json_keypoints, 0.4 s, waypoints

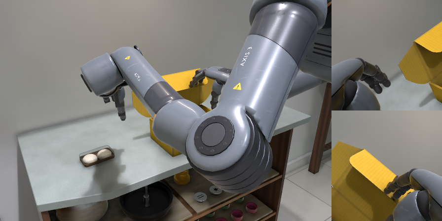R 456 174 173, 49 17 -85, 80 30 52, 92, tips 17 -9 123, 28 97 125, 6 101 124, -17 101 121. L 423 456 192, 31 -20 -93, -94 6 -33, 66, tips 17 -6 124, 27 -88 125, 6 -88 125, -13 -40 67. Base. Camera -350 587 522, 86 -30 -41, -34 -94 -2
{"right": {"points": [396.9, 152.9, 275.3, 411.1, 157.3, 143.7, 500.6, 190.4, 202.0], "thumb": [16.6, -9.0, 122.6], "index": [28.2, 97.4, 125.3], "middle": [5.6, 101.3, 124.2], "ring": [-17.5, 101.3, 121.4]}, "left": {"points": [385.4, 480.0, 303.6, 382.1, 458.4, 178.0, 463.1, 453.3, 206.2], "thumb": [16.9, -5.8, 123.8], "index": [27.3, -88.2, 124.7], "middle": [5.6, -88.2, 124.8], "ring": [-13.1, -40.1, 67.2]}, "base": [0.0, 0.0, 0.000]}

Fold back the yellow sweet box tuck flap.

{"right": {"points": [380.2, 108.3, 313.1, 376.6, 110.1, 185.0, 454.5, 143.8, 214.9], "thumb": [16.7, 2.3, 123.4], "index": [27.7, 88.3, 124.5], "middle": [5.6, 89.1, 124.7], "ring": [-16.5, 90.3, 121.4]}, "left": {"points": [406.3, 478.9, 297.9, 413.9, 453.9, 173.1, 493.2, 455.2, 207.6], "thumb": [16.6, -5.7, 123.7], "index": [27.3, -88.3, 124.0], "middle": [5.6, -87.8, 124.8], "ring": [-13.1, -40.2, 67.5]}}
